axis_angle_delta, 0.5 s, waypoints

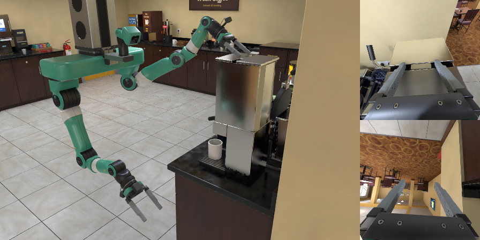R 535 -200 65, 84 0 -54, 0 100 0, 80. L 589 397 635, 85 0 -53, 0 -100 0, 80. Base. Camera 1214 -822 862, -59 71 -39, 77 64 -1

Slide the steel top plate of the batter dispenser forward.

right position: 0.0 0.0 0.0
left position: -2.1 -0.1 -1.1; rotation: 0.01 1.00 -0.02 3.2
base: 0.0 0.0 0.0
